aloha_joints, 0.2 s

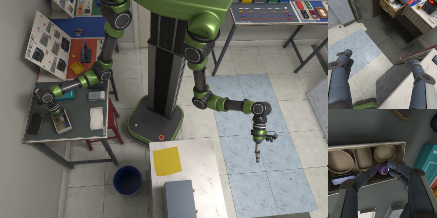R joints 27 18 84 23 -98 100, 521 -445 33, -16 -24 -96, -53 -80 29, 24, tips 0 -21 145, 12 19 146, -12 23 147. L joints 82 12 118 46 -91 89, 252 738 247, 20 61 -77, 97 -23 7, 126, tips 0 75 145, 12 -74 147, -12 -74 147. Torso joints 680. Base. Camera 818 345 1332, -44 -15 -89, -44 90 6
[1.427, 0.207, 2.061, 0.808, -1.588, 1.561, 1.00, 0.000, 0.075, 0.145, 0.012, -0.074, 0.147, -0.012, -0.074, 0.147, 0.476, 0.311, 1.459, 0.403, -1.712, 1.747, 0.19, 0.000, -0.021, 0.145, 0.012, 0.019, 0.146, -0.012, 0.023, 0.147, 0.680, 0.000, 0.000, 0.000]

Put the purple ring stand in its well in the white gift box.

[1.428, 0.207, 2.063, 0.809, -1.590, 1.561, 1.00, 0.000, 0.075, 0.145, 0.012, -0.074, 0.147, -0.012, -0.074, 0.147, 0.366, 0.326, 1.437, 0.144, -1.719, 1.810, 0.21, 0.000, -0.022, 0.145, 0.012, 0.020, 0.146, -0.012, 0.024, 0.147, 0.680, 0.000, 0.000, 0.000]
